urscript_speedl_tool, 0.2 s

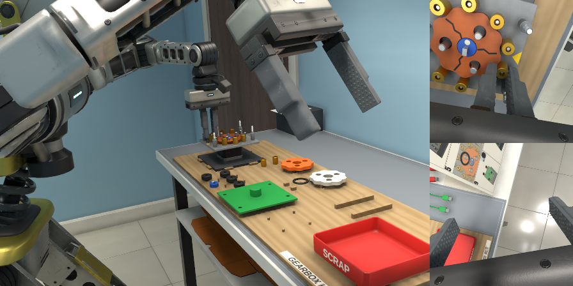R 108 89 403, 40 83 -38, -68 0 -73, 110. L -36 289 1139, 0 100 0, -93 0 -36, 13. Base. Camera 378, -2 27 96, 100 8 0

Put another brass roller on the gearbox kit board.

speedl(in_tool([0.000, 0.000, 0.000, 0.00, 0.00, 0.00]), a=5) # right
rq_move(0) # right
speedl(in_tool([0.001, -0.004, -0.090, 0.00, 0.00, 0.00]), a=5) # left
rq_move(255) # left
set_base([0.000, 0.000, 0.00])
